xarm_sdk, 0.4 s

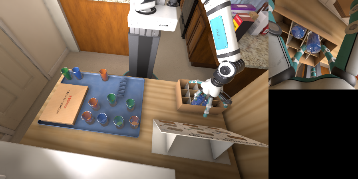R 573 400 940, 0 0 -100, -39 -92 0, 158, tips 0 -118 127, 111 -36 129, 18 26 153, -69 95 129, -29 -10 153. Base. Camera 986 47 1552, -56 -6 -83, -14 99 2
arm.set_servo_cartesian([573.2, 400.3, 939.8, -179.8, -0.1, -22.9])
arm.set_gripper_position(850)
arm.move_thumb(0.0, -118.4, 126.9)
arm.move_index(111.5, -36.0, 129.5)
arm.move_middle(18.4, 25.9, 153.2)
arm.move_ring(-69.0, 94.6, 129.4)
arm.move_little(-28.7, -9.7, 153.4)
base.move(0.0, 0.0, 0.0)

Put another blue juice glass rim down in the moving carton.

arm.set_servo_cartesian([573.8, 400.9, 900.4, -179.8, -0.1, -22.9])
arm.move_thumb(0.0, -118.5, 126.8)
arm.move_index(111.4, -36.0, 129.5)
arm.move_middle(15.1, 22.8, 151.7)
arm.move_ring(-69.4, 95.1, 128.8)
arm.move_little(-23.5, -6.6, 151.9)
